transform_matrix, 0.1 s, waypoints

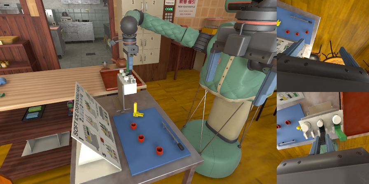R 708 -146 237, 0 0 -100, -10 -99 0, 17. L 674 389 366, 0 0 -100, 0 100 0, 110. Base. Camera 993 564 519, -37 -78 -50, -91 42 1
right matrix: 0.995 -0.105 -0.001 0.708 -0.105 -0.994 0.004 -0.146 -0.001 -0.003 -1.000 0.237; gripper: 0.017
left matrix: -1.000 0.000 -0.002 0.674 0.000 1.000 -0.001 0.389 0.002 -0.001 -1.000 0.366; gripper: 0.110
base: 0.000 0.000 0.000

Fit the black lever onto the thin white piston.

right matrix: 0.994 -0.105 0.000 0.708 -0.105 -0.994 0.007 -0.146 -0.001 -0.007 -1.000 0.237; gripper: 0.036
left matrix: -1.000 0.000 -0.001 0.674 0.000 1.000 0.000 0.389 0.001 0.000 -1.000 0.366
